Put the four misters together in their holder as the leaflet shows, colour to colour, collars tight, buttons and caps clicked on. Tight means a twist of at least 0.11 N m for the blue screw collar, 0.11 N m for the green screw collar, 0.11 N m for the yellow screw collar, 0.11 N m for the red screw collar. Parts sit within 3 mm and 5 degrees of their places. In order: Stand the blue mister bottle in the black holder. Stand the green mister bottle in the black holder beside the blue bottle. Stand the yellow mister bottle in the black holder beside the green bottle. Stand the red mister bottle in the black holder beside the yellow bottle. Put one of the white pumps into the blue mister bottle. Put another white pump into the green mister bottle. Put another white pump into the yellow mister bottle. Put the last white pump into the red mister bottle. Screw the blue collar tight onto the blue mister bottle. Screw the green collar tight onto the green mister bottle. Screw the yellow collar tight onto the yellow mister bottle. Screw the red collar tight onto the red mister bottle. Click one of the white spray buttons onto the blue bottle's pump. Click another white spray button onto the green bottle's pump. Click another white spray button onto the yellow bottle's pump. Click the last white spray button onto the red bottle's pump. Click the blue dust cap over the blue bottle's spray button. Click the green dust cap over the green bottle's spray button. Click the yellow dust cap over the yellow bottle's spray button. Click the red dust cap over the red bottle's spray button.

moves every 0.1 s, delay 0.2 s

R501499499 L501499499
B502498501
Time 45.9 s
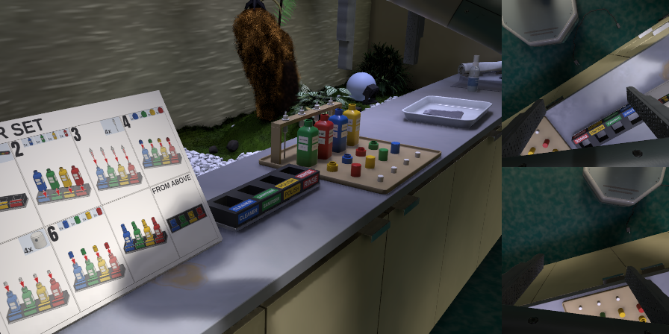C519 R655542544500600500412500452128e738487557 L553535476500600500412500452128e508481406

B507493502
B513486504
B520479507
B527473509
B533467511
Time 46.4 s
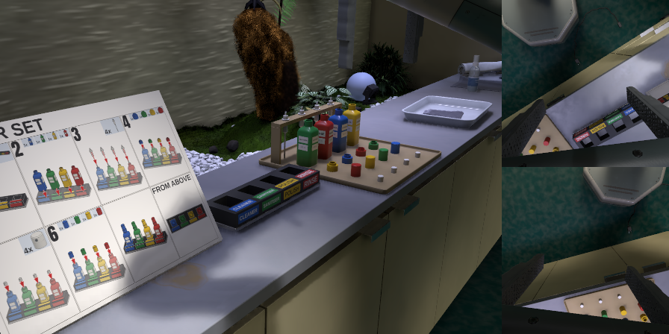C519 R656542550500600500413500451128e739487564 L554535481500600500413500451128e510481411

B537461513
B541457515
B545454515
B547452516
B549450517
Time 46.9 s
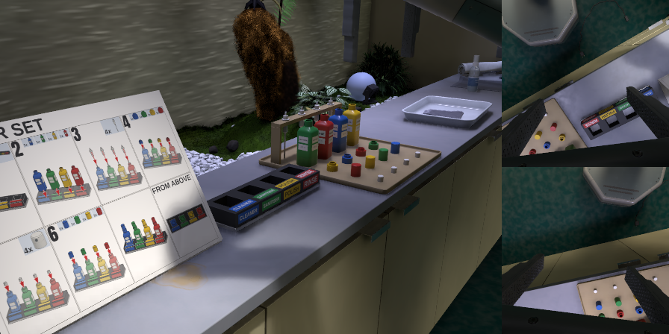C519 R657542577500600500415500447128e739487595 L560535503500600500415500447128e519481431

B550449517
B549450516
B547451516
B545454515
B542457515
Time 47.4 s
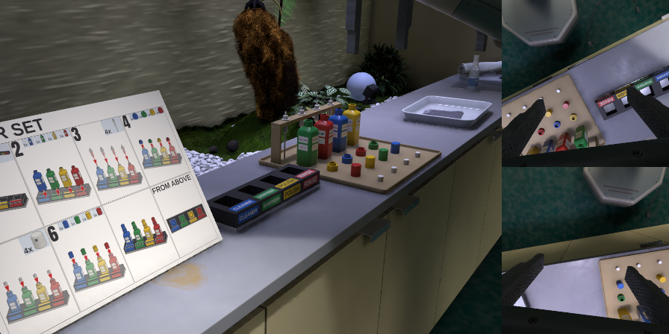C519 R658542612500600500419500442128e738487635 L565535533500600500419500442128e528481457

B538461513
B533466511
B527473509
B520479507
B514485505
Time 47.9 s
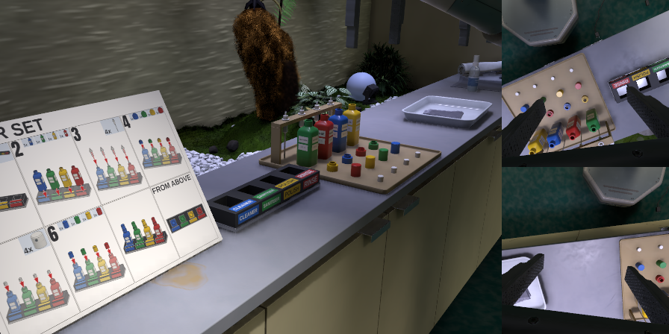C519 R657543638500600499421500438128e736487664 L567535555500600499421500438128e534481477

B507492503
hold
hold
hold
hold
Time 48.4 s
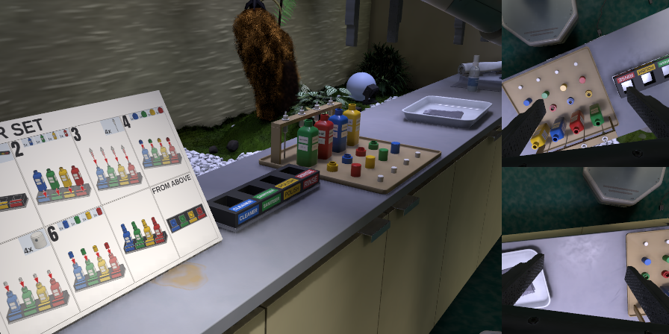C519 R656542643500600500422500437128e736487670 L568535558500600500422500437128e535481481

hold
hold
hold
hold
hold
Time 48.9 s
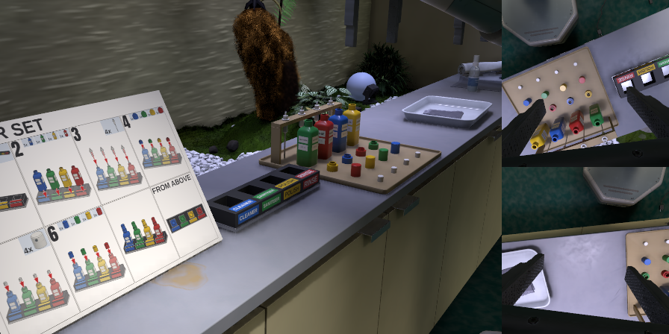C519 R656542643500600500422500437128e735487670 L568535558500600500422500437128e535481481

hold
R506499504500502500500 L500506508500499500495
R513499509500504500500 L499513518500498500486
R522499517500508500500 L498524532500496500500
R529500523500510500500 L498532544500495500490
R528500523500510500500 L497538552500494500500e496507549
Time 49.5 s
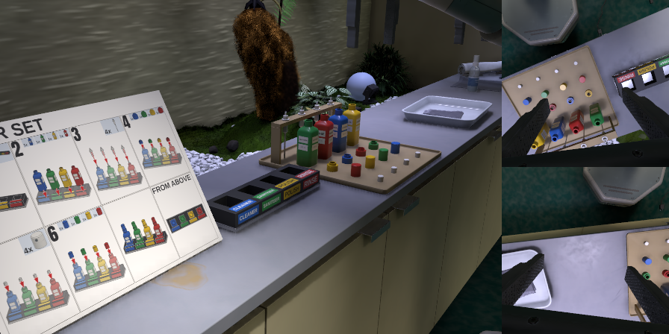C519 R657542644500600500421500439128e737488670 L567536560500600500422500437114e535482483

R524500518500508500500 L496541556501494500491e498508553
R515499511 L495543557501494501500
R508499505 L495543557501494501490
L495544557501493501500
L494544557501493500490
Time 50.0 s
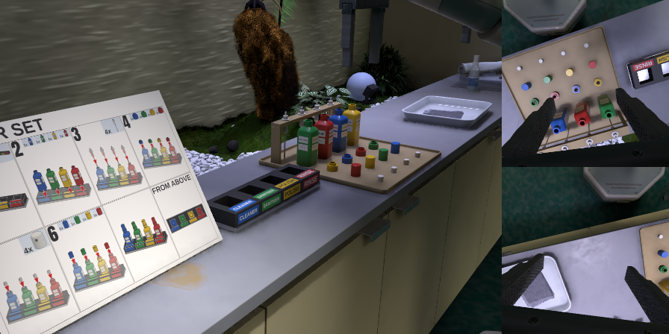C519 R666542651500600499415500448128e748491669 L566551579500600499427500431095e534484501

L494544557501493500500e506520554
L495543557502493500491
L495542557502494501500
L495541555502494501496
L496535547501495501500
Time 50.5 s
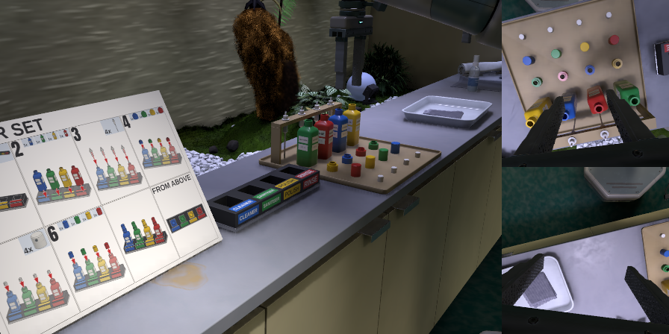C519 R667542652500600500414500448128e749491669 L564568602501600499434499425066e535491523

L497527536501496501500
L498516522
hold
hold
hold
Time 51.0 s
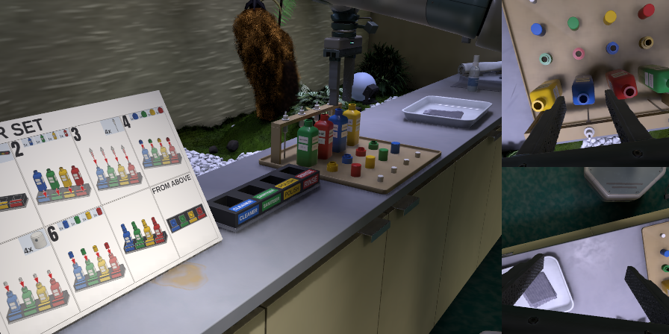C519 R667542652500600500414500448128e749491669 L562581620500600499439499421062e539499539

hold
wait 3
R500498497 L500498498
hold
L500498498
hold
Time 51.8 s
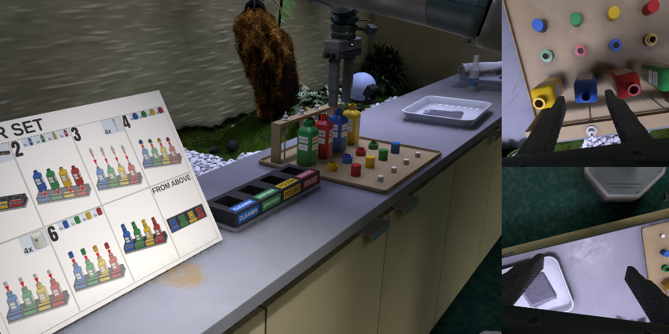C519 R667542652500600500414500448128e749491669 L562582621500600500439500421062e540500539

hold
R501499499 L500505499500503500495
L500512499500505500492
L500525499500507499500
L500535499500507500500e499519505
L500538498e499520505
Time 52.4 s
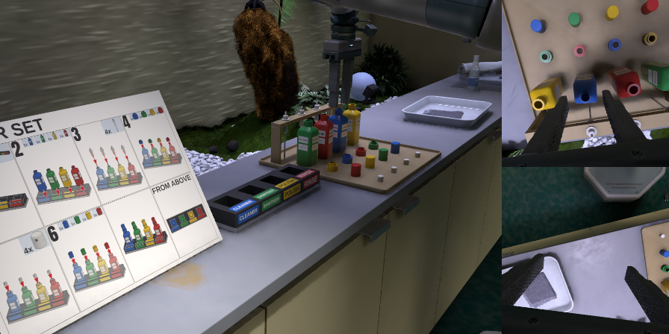C519 R667542652500600500414500448128e749491669 L562584620500600500437500422054e539501540

L500534498e500518506
L501524499e500514504
L501515499
L500508499
hold
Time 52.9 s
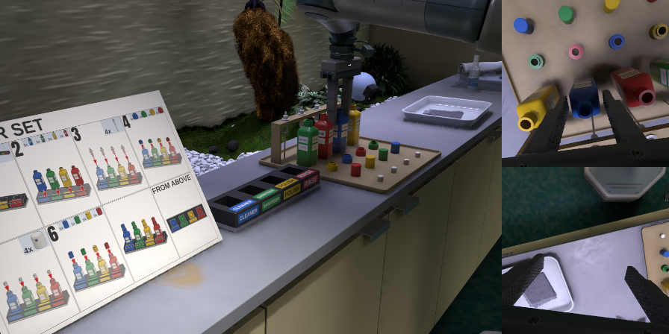C519 R667542652500600500414500448128e749491669 L562596620500600499433499426054e539507541

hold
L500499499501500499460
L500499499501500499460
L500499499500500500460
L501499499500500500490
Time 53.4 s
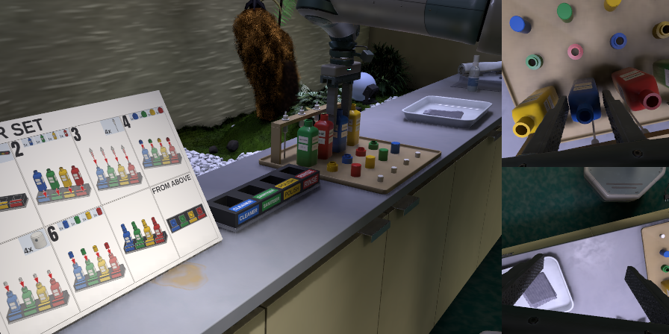C519 R667542652500600500414500448128e749491669 L562598620500600500433500426043e539508541

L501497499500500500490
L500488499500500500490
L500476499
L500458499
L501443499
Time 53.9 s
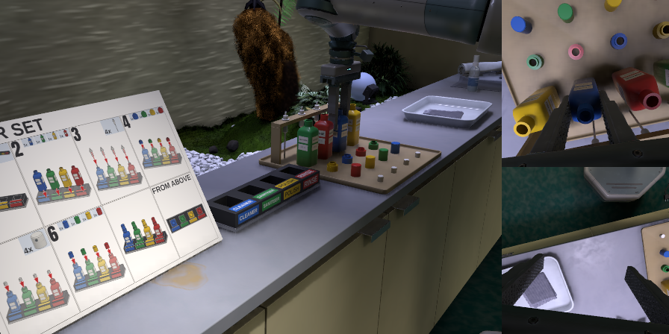C519 R667542652500600500414500448128e749491669 L562598620500600500433500426042e539508541

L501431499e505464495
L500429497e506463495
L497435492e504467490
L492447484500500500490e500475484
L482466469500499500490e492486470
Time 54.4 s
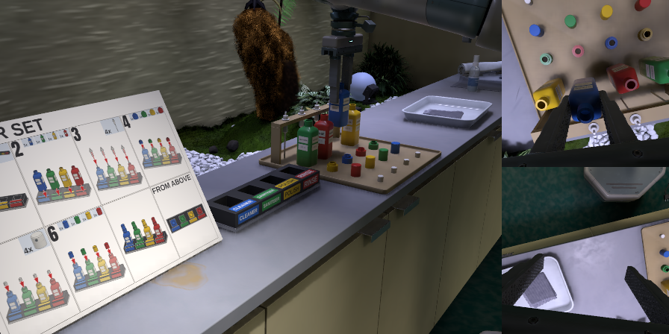C519 R667542652500600500414500448128e749491669 L562577620500600500433500426042e540497538

L473483455500499500490e485495456
L467495444e481502445
L463501438499499500500e481506441
L462503436499499500500e483508437
L462504436499498500500
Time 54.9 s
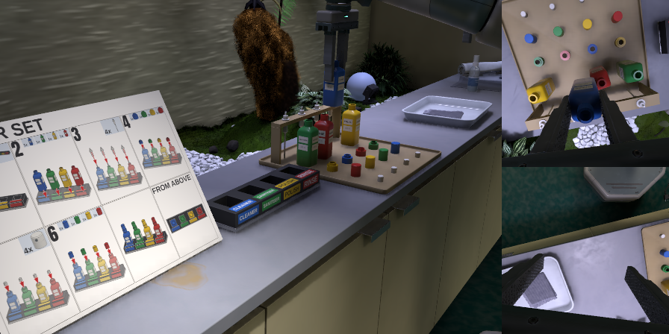C519 R667542652500600500414500448128e749491669 L553564606500600501433501425042e535491520

L463504436
L463505436
L463507436500499500500
L462509436e498516438
L463511436500498500500e501517440
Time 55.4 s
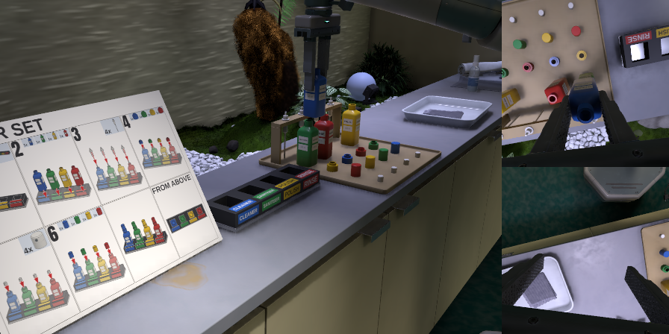C519 R667542652500600500414500448128e749491669 L539565584500600500435500424042e530495499

L463513437e503518444
L463515437499498500500e505521446
L464516438e508519446
L464517437
L464516438500498501500
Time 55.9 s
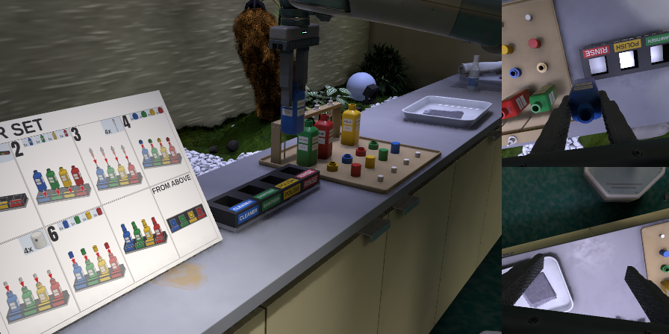C519 R667542652500600500414500448128e749491669 L523571557501600501436501423042e531504469

L464516438
L463516438
L463516438499499500500
L463516438499499500500
L464515438499498500500
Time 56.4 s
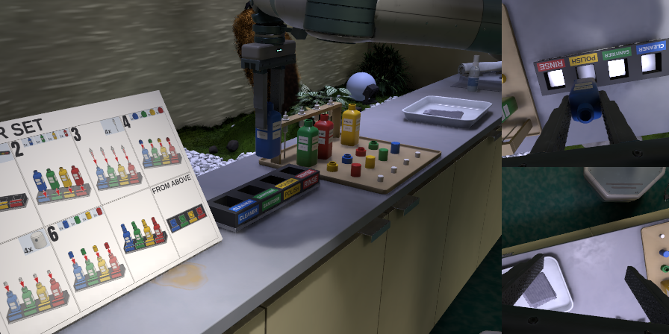C519 R667542651500600500414500448128e749491669 L509577535500600501438501422042e535511453

L464515439
L469514445
L474511455
L482507469
L490503481500499501500
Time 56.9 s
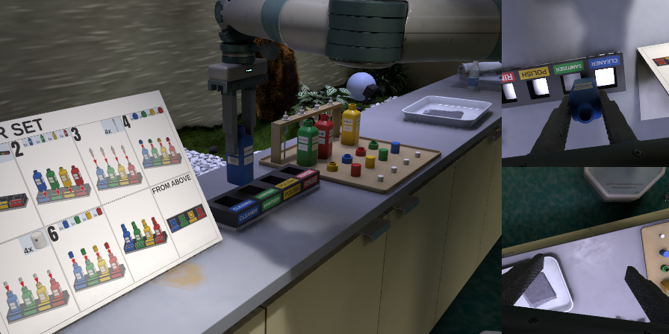C519 R667542651500600500414500448128e749491669 L493584510501600500439501421042e542518439

L496501491
hold
hold
hold
hold
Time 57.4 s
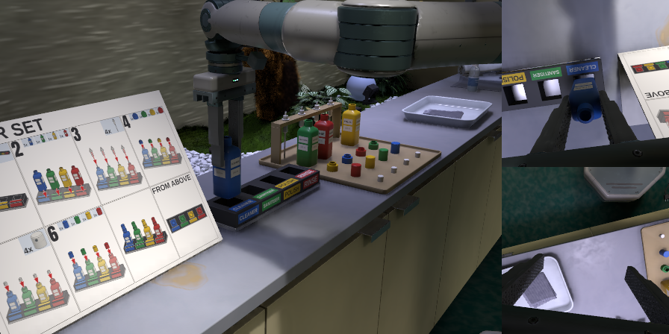C519 R667542651500600500414500448128e748491669 L489586503501600500440501420042e543519437

hold
hold
L502498501
L503498501
hold
L502498500
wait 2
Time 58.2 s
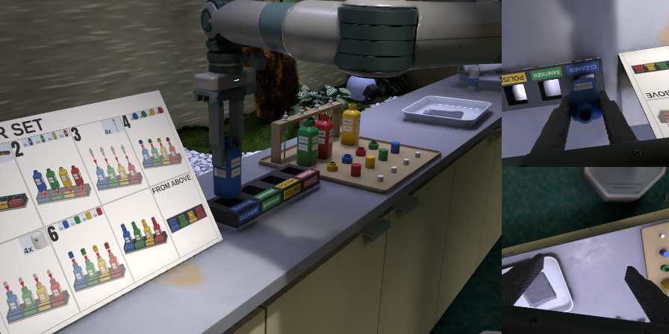C519 R667542651500600500414500448128e748491669 L490586503501600500440501420042e543519437

L501504499
L502510499
L502516499
L502517499500500501500
L501518499
L501517500
L501516500
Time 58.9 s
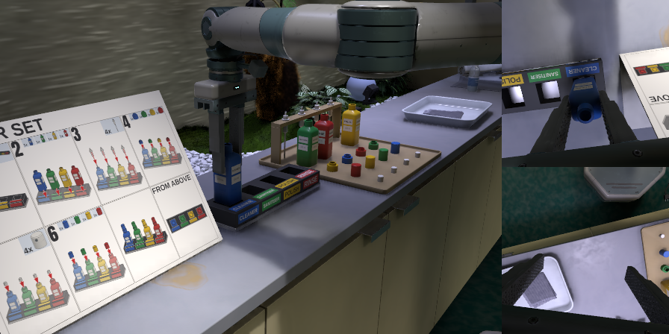C519 R667542651500600500414500448128e748491669 L490591503500600500440500420042e543520436

L501515500
L501510500
hold
hold
hold
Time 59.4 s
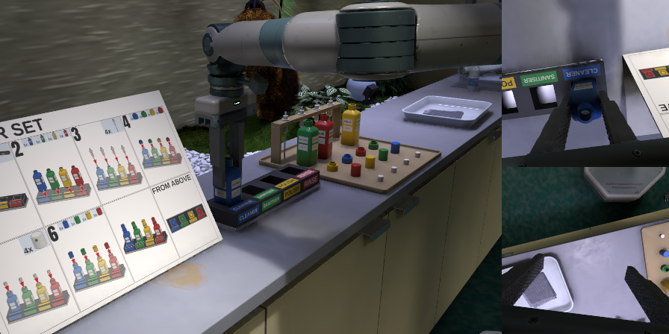C519 R667542651500600500414500448128e748491669 L490597503500600500440500420042e543520437

hold
L501501500500500500514
hold
hold
hold
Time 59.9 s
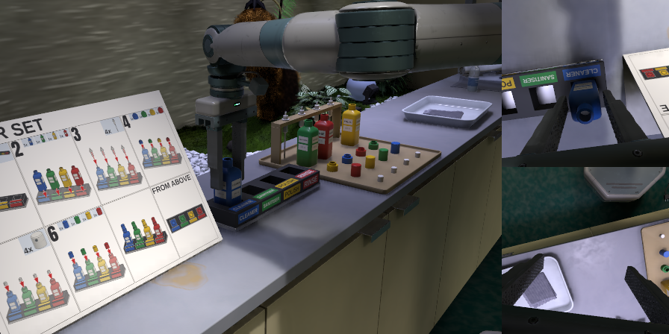C519 R667542651500600500414500448128e748491669 L490597503500600500440500420056e543520437

L501492500
L501481500
L501466500
L502451501
L507448509
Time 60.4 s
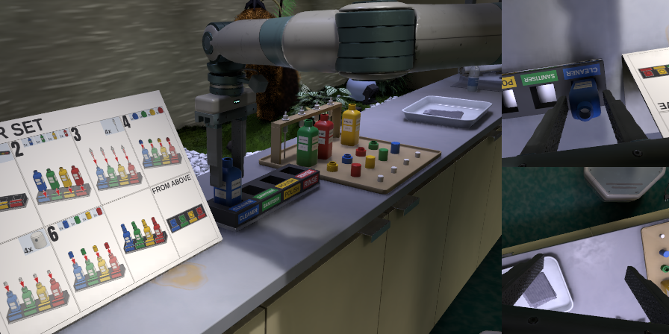C519 R667542651500600500414500448128e748491669 L490595503500600500440500420056e543520437

L514457522e494488512
L523472537e490485520
L530486551
L535495560500500500503
L537499564
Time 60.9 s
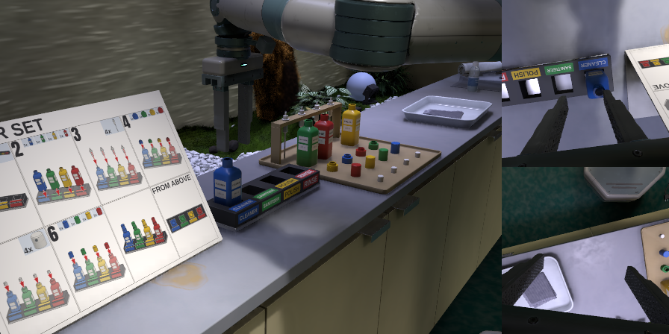C519 R667542651500600500414500448128e748491669 L495579513500600500440500420056e541516440

L538501566
L539502566500500499500e481484548
L539502567e482483551
L539502566e483484555
L539502566e485485558
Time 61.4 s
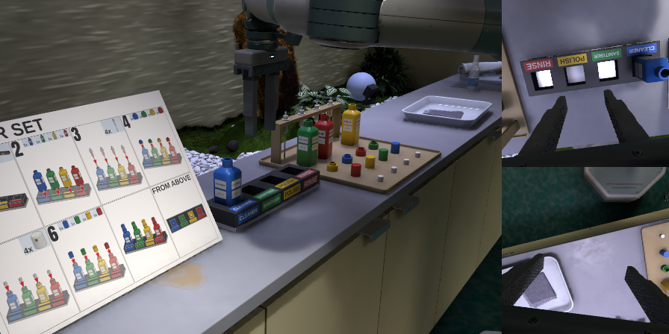C519 R667542651500600500414500448128e748491669 L508579536500600500440499420059e535511453

L539502566e487486561
L539502566501500500503e490486563
L539502566
L539502566
L538501565
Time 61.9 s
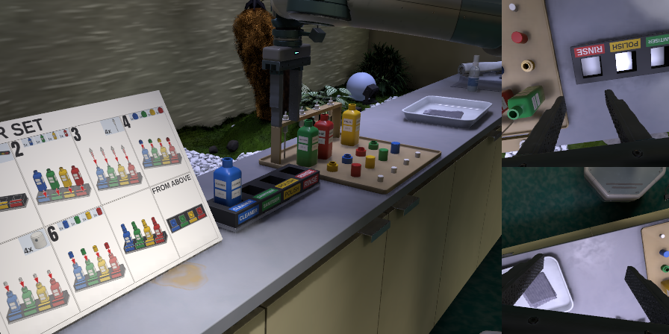C519 R667542652500600500414500448128e748491669 L523580562500600499440499420062e529505475

L534501559
L528501548e503493553
L520501533e503496537
L512500518
hold
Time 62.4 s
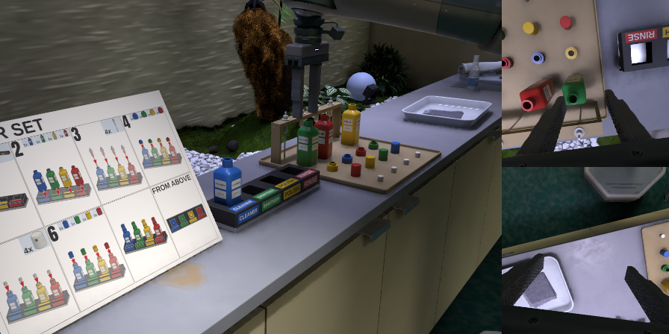C519 R667542652500600500414500448128e748491669 L536581585500600499440499420062e529502500

L502499502
hold
hold
hold
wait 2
L500500498
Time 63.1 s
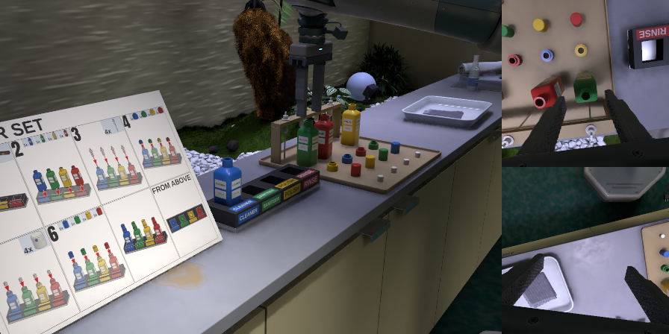C519 R667542652500600500414500448128e749491669 L538581589500600500440500420062e529501504

hold
hold
L500499499
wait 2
L501507499500501500494
L501516499500502500492
L501529499
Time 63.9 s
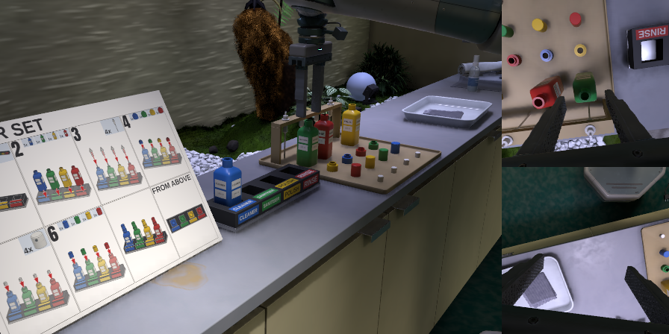C519 R667542652500600500414500448128e749491669 L538582588500600500440500420059e529501504

L501537500
L500537500
L501532499
L501522499
L501514499
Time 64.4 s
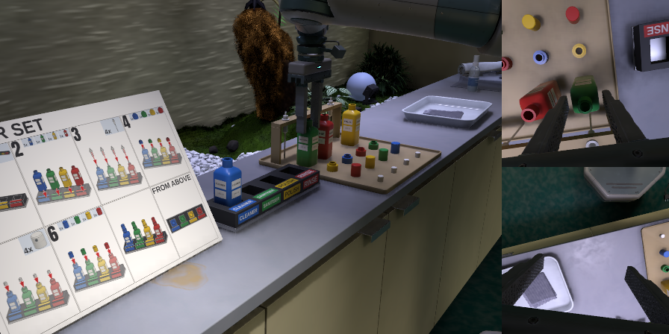C519 R667542652500600500414500448128e749491669 L538595589500600500438500421054e528508506

hold
hold
hold
L501499499500500500460
L501499499500500500460
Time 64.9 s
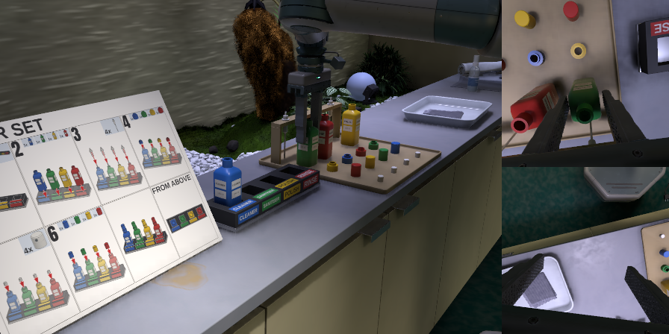C519 R667542652500600500414500448128e749491669 L538599588500600500438500421054e528510506

L501499499500500500460
L500499500500500500490
L500497500500500500490e501495504
L500488500500500500490e501492502
L501475499
L501457499
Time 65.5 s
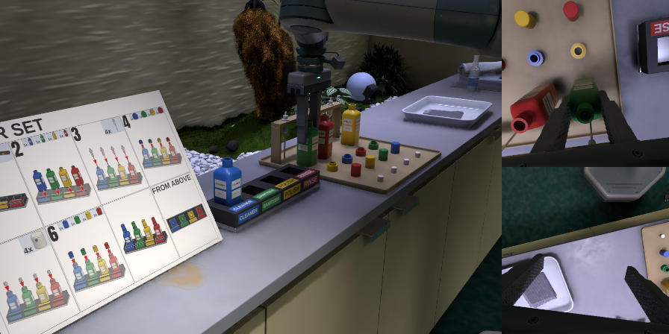C519 R667542652500600500414500448128e749491669 L538598589500600500438500421042e528509506

L501441499
L501431499
L501428499e506468497
L498437494e506470494
L495450487e504478488
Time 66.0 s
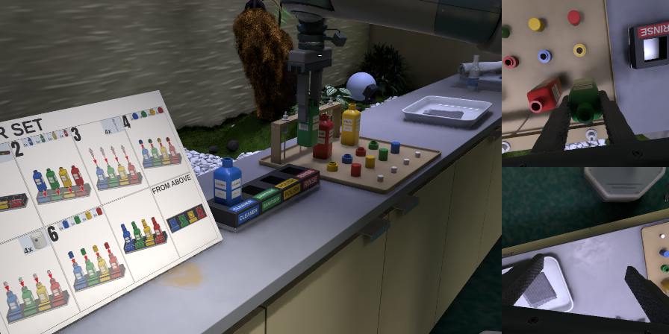C519 R667542652500600500414500448128e749491669 L538582588500600500438500421042e529502504

L487472471e500493474
L479492457e498504459
L472508444
L469516438
L468519436
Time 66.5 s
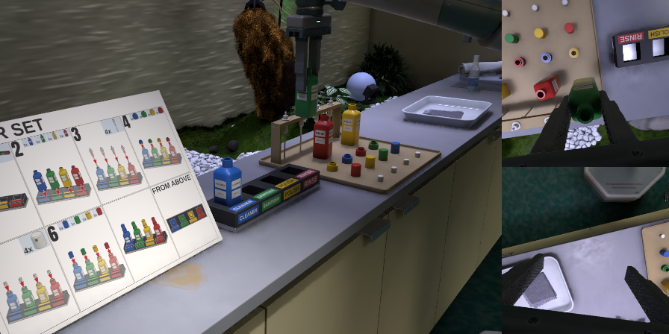C519 R667542652500600500414500448128e749491669 L533565580500600500438500421042e530496492

L469521435
L469521435e507521441
L469521435
L468521435500499500500
L468521435
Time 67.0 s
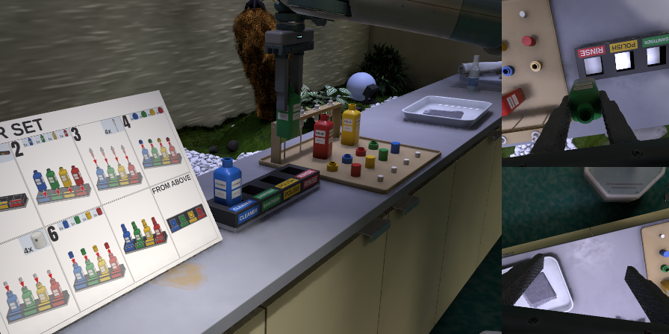C519 R667542652500600500414500448128e749491669 L520573555500600500438500421042e531505467

L468522435
L469521436499499501500
L473519443
L477515452
L484510467
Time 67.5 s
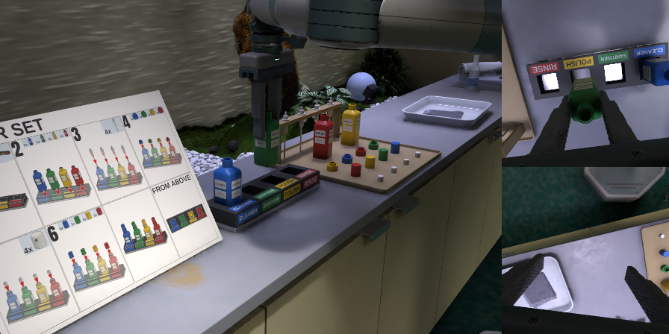C519 R667542651500600500414500448128e749491669 L507582530501600500439501421042e537514448

L491505480
L496502490
hold
hold
hold
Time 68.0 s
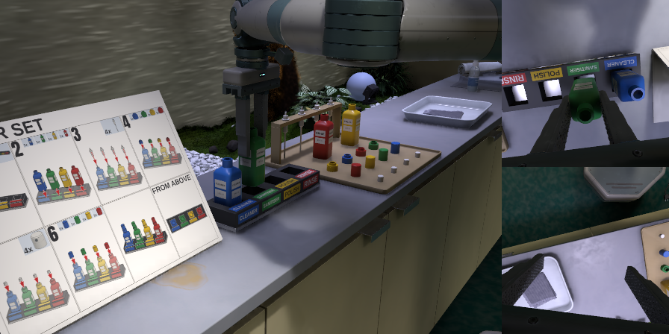C519 R667542651500600500414500448128e748491669 L502586519500600500439500420042e540517443

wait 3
L502498500
hold
hold
L502504501
L502510501
L501515501
L501517500
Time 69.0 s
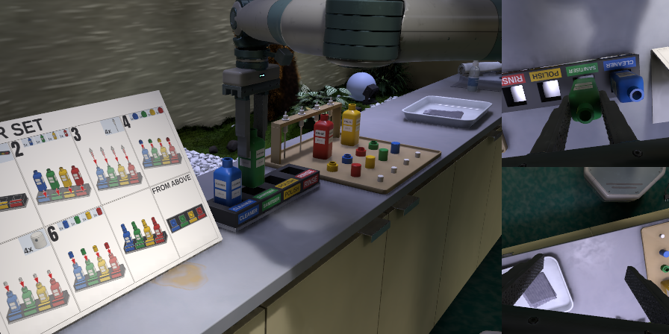C519 R667542651500600500414500448128e748491669 L502587519500600500440500420042e540517442

L501517500501500500500
L501517499
L501516499
L501515499
hold
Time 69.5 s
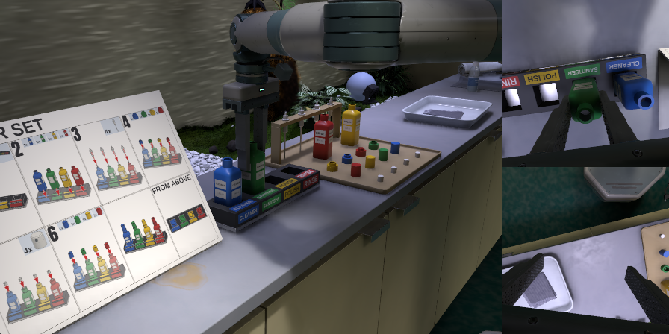C519 R667542651500600500414500448128e748491669 L502594519500600500439500420042e539518443

L501505500
hold
hold
hold
L501500500500500500514
hold
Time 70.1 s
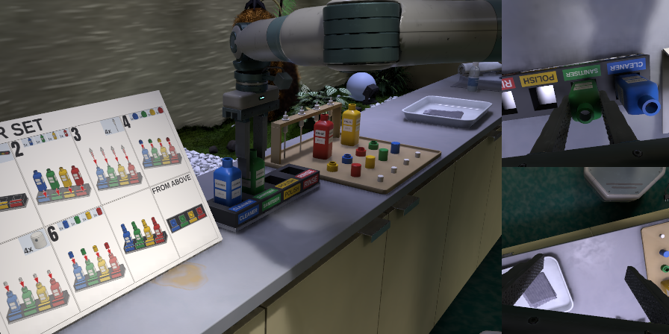C519 R667542651500600500414500448128e748491669 L502597519500600500439500420042e539519443

hold
hold
L502492500
L502483500
L502468500e501492501
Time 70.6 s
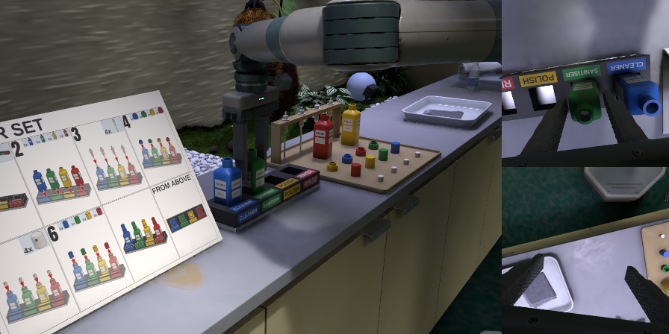C519 R667542651500600500414500448128e748491669 L501597519500600500440500420056e539519443

L502452501
L505448507
L512455518
L521470532
L529484545
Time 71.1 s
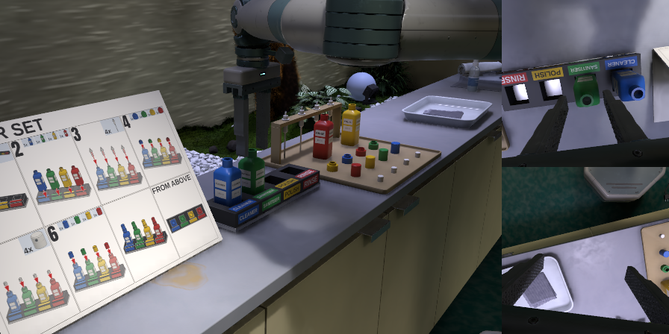C519 R667542651500600500414500448128e748491669 L502583520500600501440501420056e540516442

L535493555e484481539
L538498559e483481546
L539500561500500500503
L540501561
L540501561
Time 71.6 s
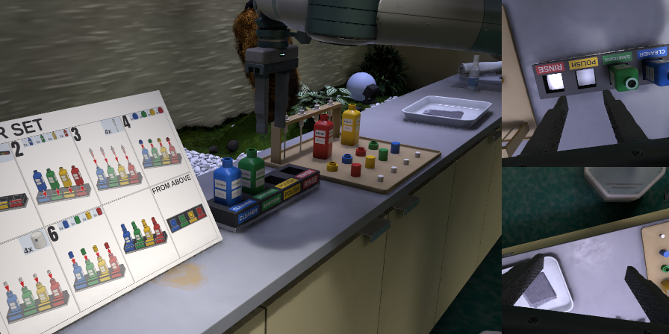C519 R667542652500600500414500448128e748491669 L515578541500600500440500420059e533509458

L540501562
L540501562e490487562
L539501562e493486564
L539501562e496487566
L539501561e499489567
